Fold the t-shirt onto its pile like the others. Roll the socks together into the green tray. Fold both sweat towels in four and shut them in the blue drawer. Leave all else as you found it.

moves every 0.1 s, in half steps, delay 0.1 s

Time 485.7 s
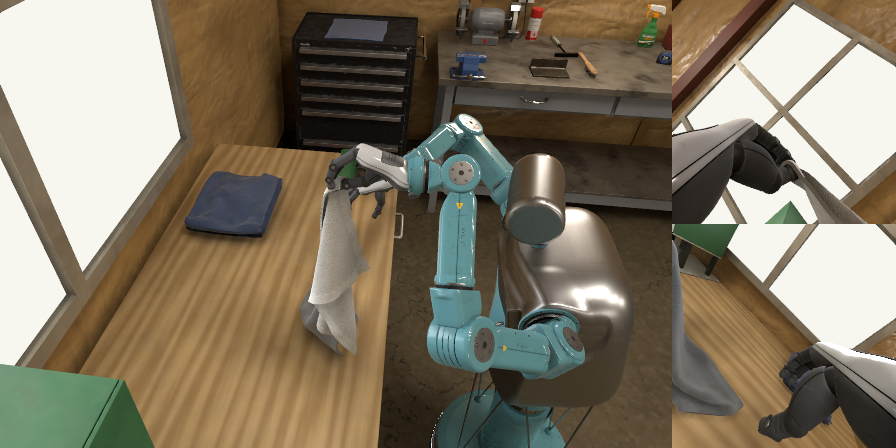C540 R519729539478598502403478507060t515510625i521584625m504584626e598698595 L500636443424564510563577490000t517459624i522446625m505448623e554677386

R511488513499504503500 L515438520499492522500
R511490513501504502500e514494504 L513440519499492522500
R510492511501504502500 L513440519501492521500
R510492511501504502500 L512440517501492523500
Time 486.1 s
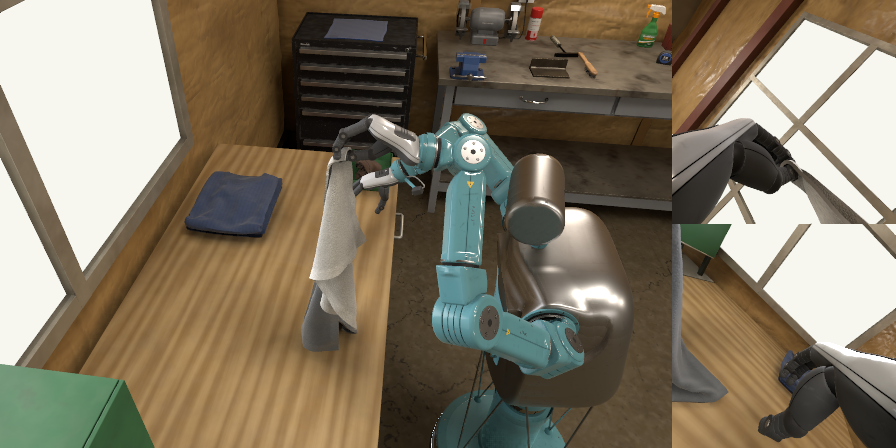C540 R522727542476597502403476510060t515510625i521584625m504584626e601698596 L502623447415552504552585493000t517458624i522446625m505448623e556671392

R510492509501504502500 L510440518501492523500
R509494508501504502500 L511438520503494522500
R508496506501504502500 L512440517505494520500
R506498504 L511446515505496520500
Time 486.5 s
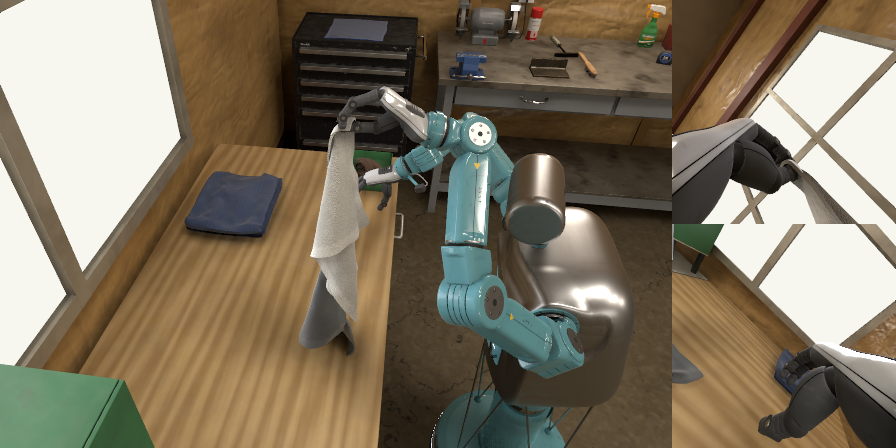C540 R524726544475597503404475513060t515510625i521584625m504584626e603698597 L504609451408538500538592496000t517458624i522446625m505448623e558666399

R503498503500502500500 L509454514504496518500e515484520
R503500501500502500500 L505466509504498513500
L504478505503498508500
L501490504501500504500
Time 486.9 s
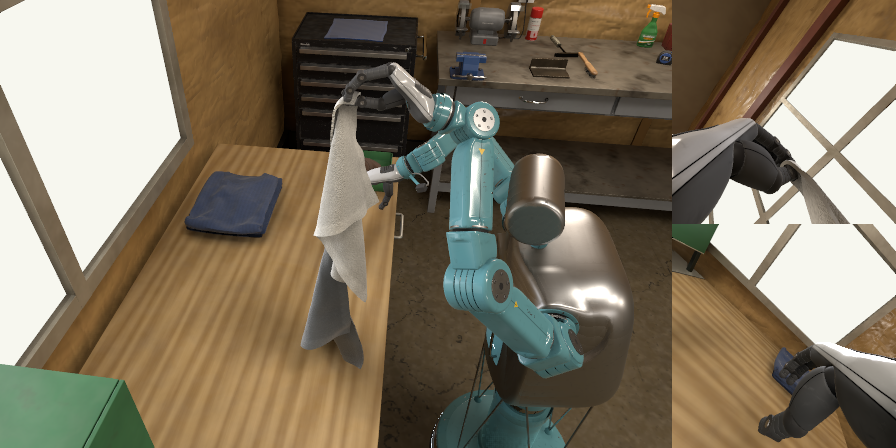C540 R524725545475597504404474515060t515510625i521584625m504584626e604698598 L506599454404528498528596500000t517458624i522446625m505448623e561663404

hold
hold
L499500498
hold
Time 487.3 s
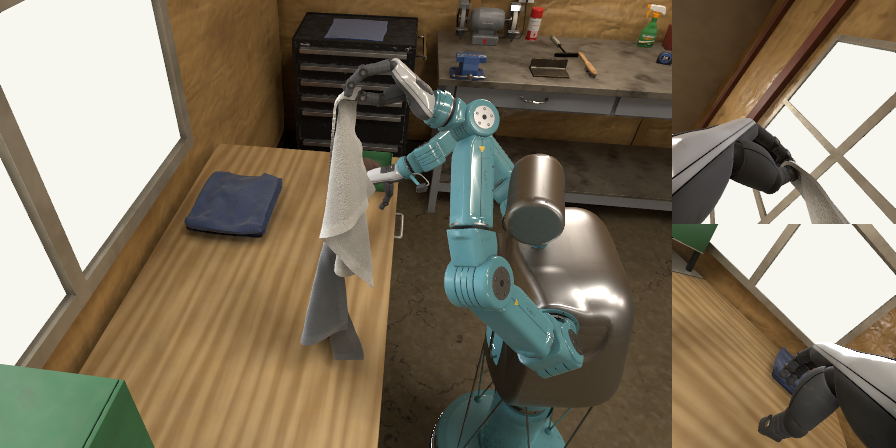C540 R525725545474597504405474515060t515510625i521584625m504584626e604698598 L506598454403526498526597501000t517458624i522446625m505448623e562662404

hold
hold
hold
hold
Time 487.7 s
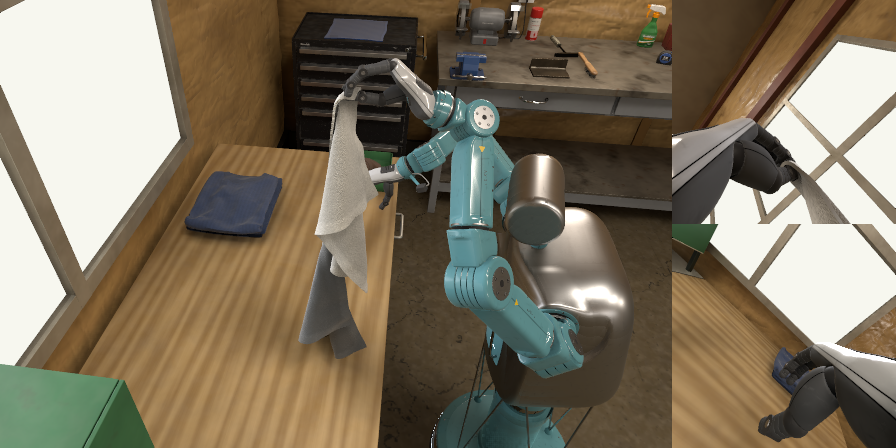C540 R525725545474597504405474515060t515510625i521584625m504584626e604698598 L506598454403526498526597501000t517458624i522446625m505448623e562662404

hold
hold
hold
hold
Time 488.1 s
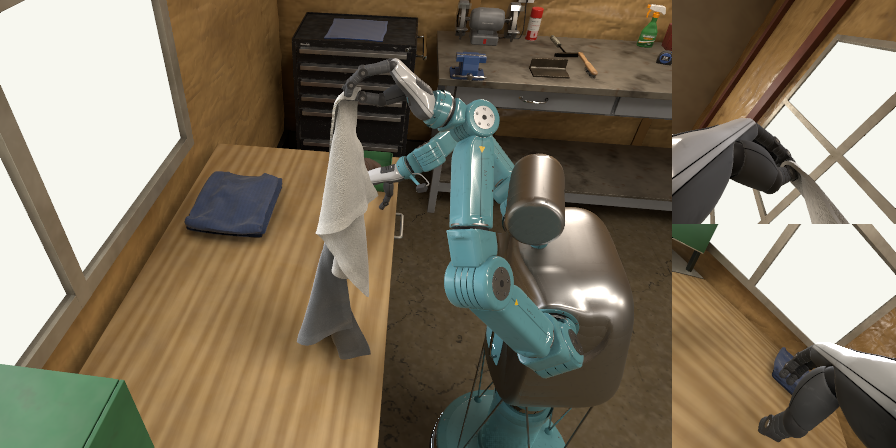C540 R525725545474597504405474515060t515510625i521584625m504584626e604698598 L506598454403526498526597501000t517458624i522446625m505448623e562662404

hold
hold
hold
hold
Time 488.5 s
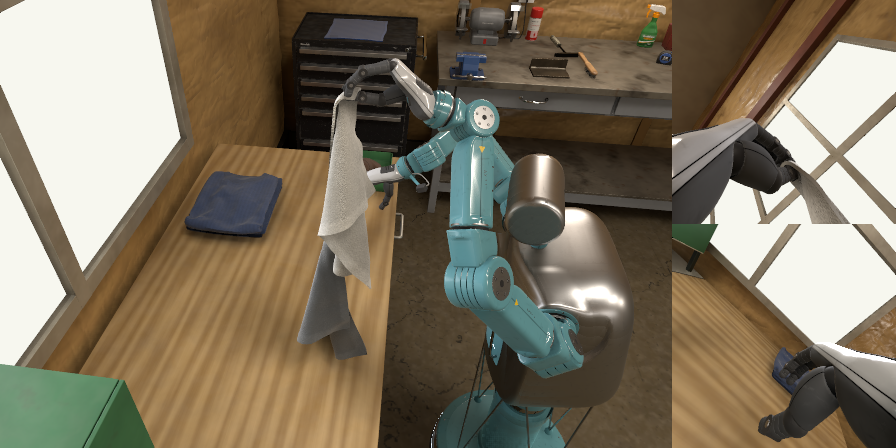C540 R525725545474597504405474515060t515510625i521584625m504584626e604698598 L506598454403526498526597501000t517458624i522446625m505448623e562662404

L499500498
L501500496 B500499500
L500500494 B500497500
L501500496 B500496500
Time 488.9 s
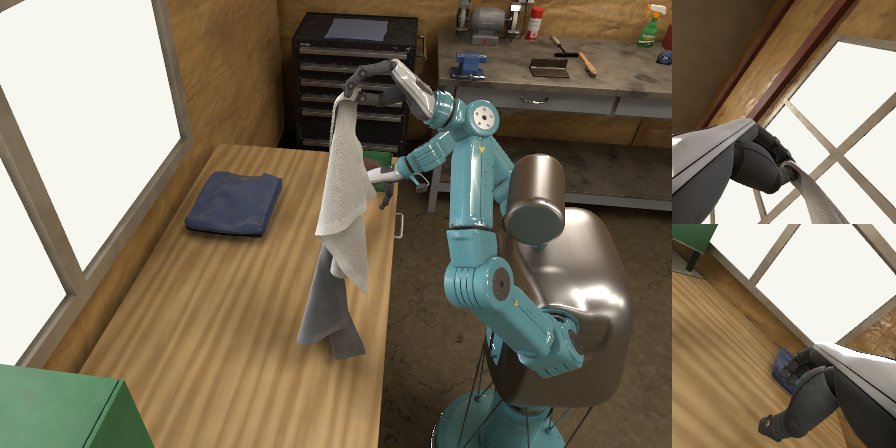C540 R525725545474597504405474515060t515510625i521584625m504584626e604698598 L506598454403526498526597501000t517458624i522446625m505448623e562663404

L499500496 B500496500
L499498490 B500496500
L497498486 B500495500
L499500485 B500493500
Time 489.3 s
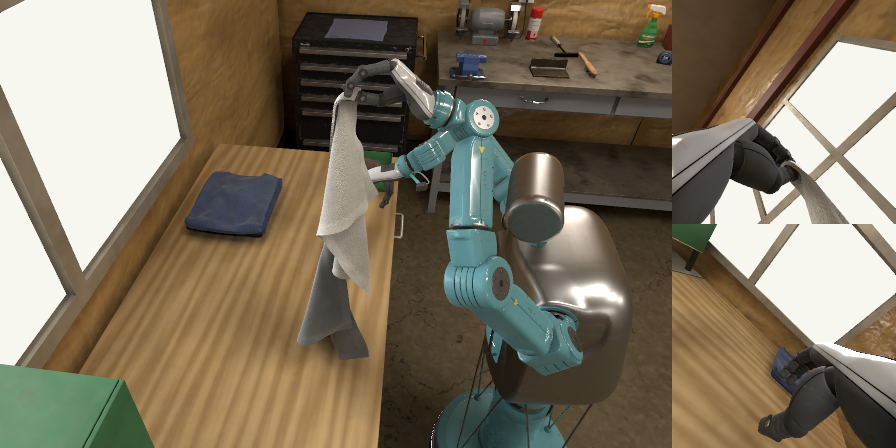C540 R525725546474597504405474515060t515510625i521584625m504584626e604698600 L506598454403526498526597501000t517458624i522446625m505448623e562663405

L499500485 B500492500
L499500484 B500492500
L498500482 B500491500
L497500480 B500490500
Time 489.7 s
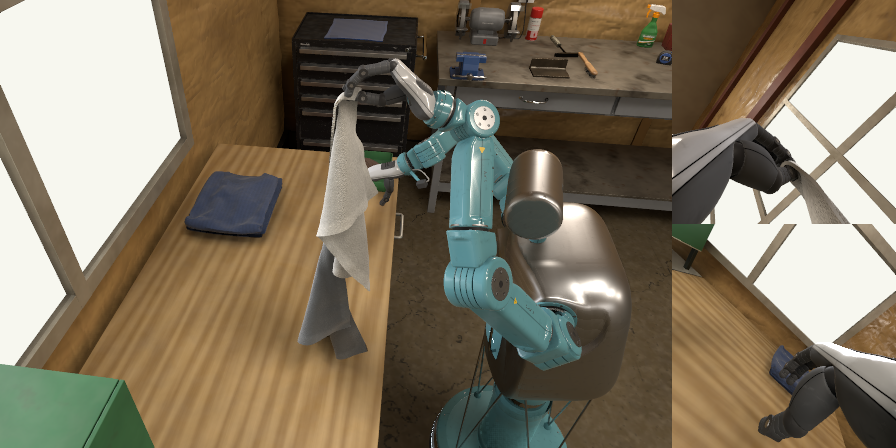C540 R525725550474597504405474515060t515510625i521584625m504584626e604698603 L506598454403526498526597501000t517458624i522446625m505448623e562664405

L497498480 B500490500
L497498478 B501489500
L495500474 B501488500
L494500475 B500487500
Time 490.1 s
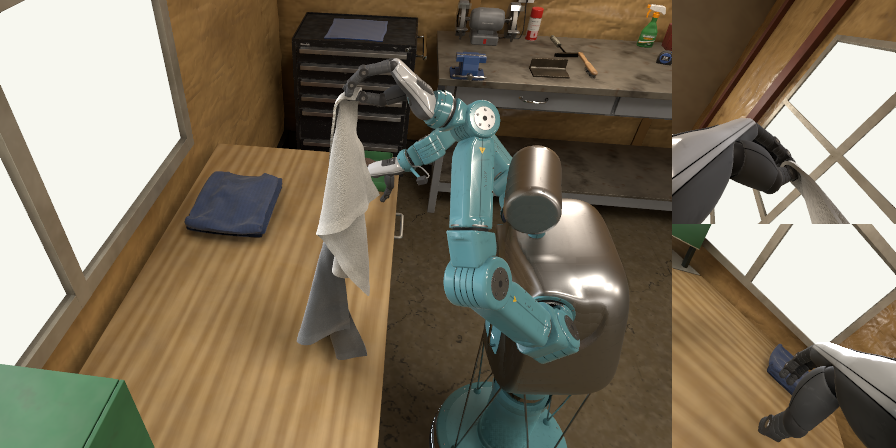C540 R526725554474597504405474515060t515510625i521584625m504584626e605698607 L506598454403526498526597501000t517458624i522446625m505448623e562665407

L495500474 B500487500
L499498471 B500487500
L496500470e504504475 B500486500
L496500470 B500485501
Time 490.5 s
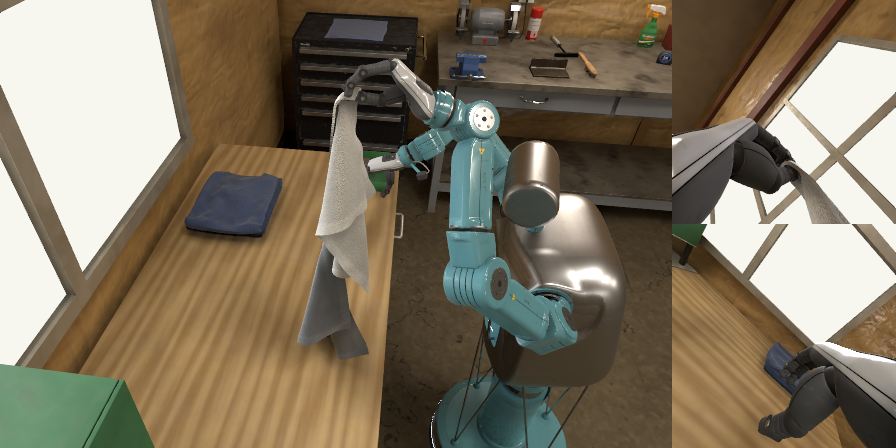C540 R527725560474597504405474515060t515510625i521584625m504584626e606698613 L506598454403526498526597501000t517458624i522446625m505448623e562666408

L498498469 B500485501
L495500468 B500485500
L495500466 B500484500
L495500466 B501484500
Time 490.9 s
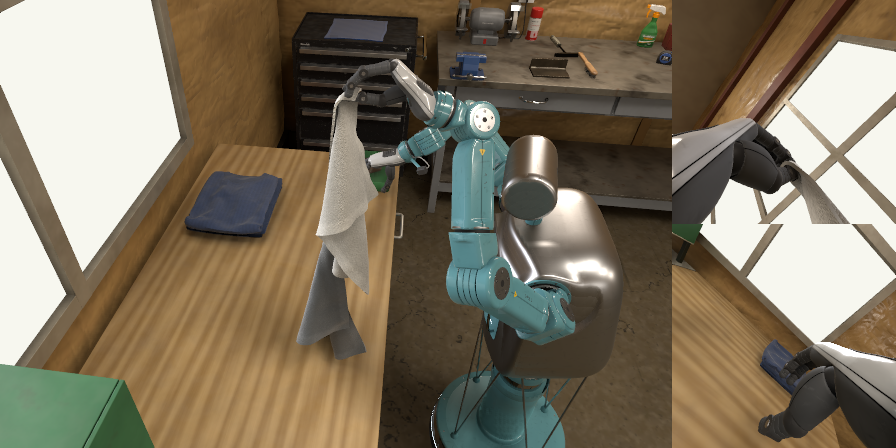C540 R528725566474597504405474515060t515510625i521584625m504584626e607698619 L506598453403526498526597501000t517458624i522446625m505448623e564667410

L497498467 B501483500
L494500464 B500483500
L494500464 B500483500
L497500465 B500483500
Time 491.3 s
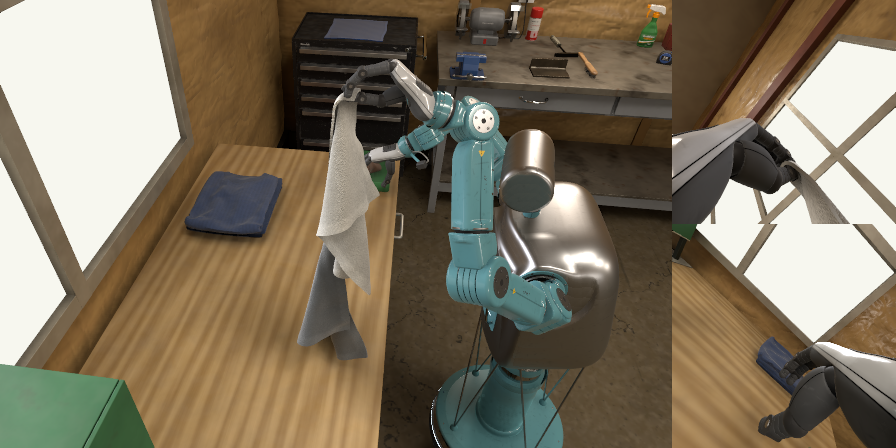C540 R528725573474597504405474515060t515510625i521584625m504584626e608698626 L506598453403526498526597501000t517458624i522446625m505448623e565669413

L494500464 B500483500
L494500464 B500483500
L495498461 B500483500
L496498463e509506478 B500482500
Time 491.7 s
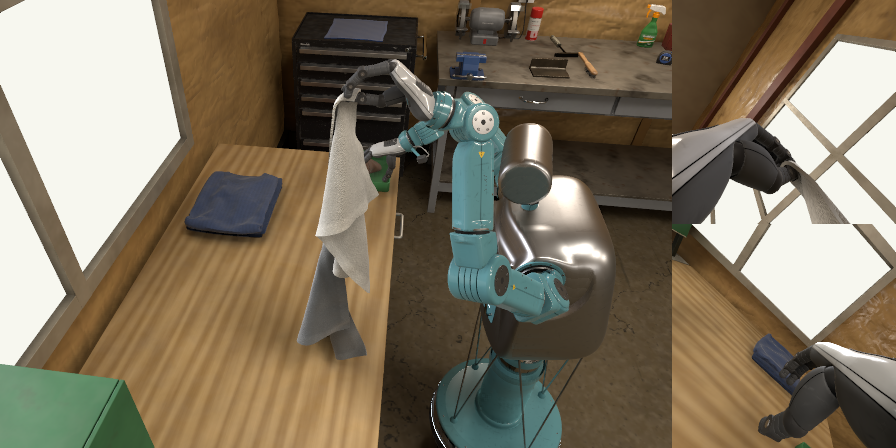C540 R530725581474597504405474515060t515510625i521584625m504584626e609698634 L506598453403526498526597501000t517458624i522446625m505448623e566671416

L494500464 B500482500
L497500465 B501483500
L495500466 B501483500
L494500464 B500483500
